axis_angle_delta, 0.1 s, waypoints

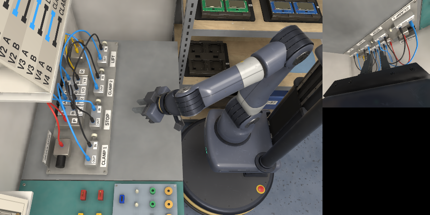R 464 68 204, 66 -30 -69, 43 90 1, 23. Base. Camera 426 545 1073, -4 -48 -88, -100 1 4

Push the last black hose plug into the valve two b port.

done
